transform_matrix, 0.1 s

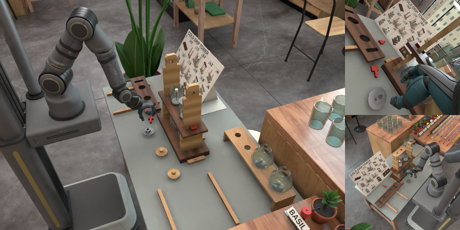R 388 -48 106, 1 -1 -100, 98 21 0, 25, tips 12 13 104, 12 66 105, 5 36 62. Base. Camera 173 -1024 1011, 24 70 -67, 94 -34 -3
matrix: -0.209 0.978 0.007 0.388 0.978 0.209 -0.011 -0.048 -0.013 0.004 -1.000 0.106; gripper: 0.025; thumb: 0.012 0.013 0.104; index: 0.012 0.066 0.105; middle: 0.005 0.036 0.062
base: 0.000 0.000 0.000

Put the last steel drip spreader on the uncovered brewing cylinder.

matrix: -0.258 0.966 0.004 0.380 0.966 0.258 0.003 -0.044 0.002 0.005 -1.000 0.063; gripper: 0.026
